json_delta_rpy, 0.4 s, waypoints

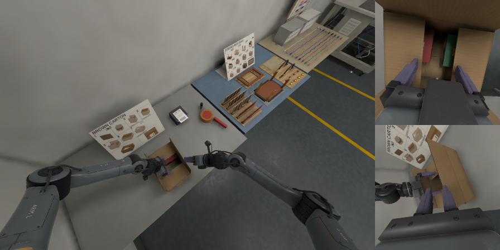R 404 -5 238, 17 74 -65, 26 -67 -70, 26. L 388 143 116, 19 -29 -94, -84 -54 0, 94. Base. Head 0 63. Camera 223 0 1034, 45 0 -89, 0 -100 0

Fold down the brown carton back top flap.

{"right": {"position": {"x": 40.6, "y": 13.6, "z": -38.2}, "rotation": {"roll": -7.2, "pitch": -4.2, "yaw": 23.3}}, "left": {"position": {"x": -1.4, "y": -0.1, "z": -1.6}, "rotation": {"roll": 0.0, "pitch": 0.2, "yaw": 0.1}}}
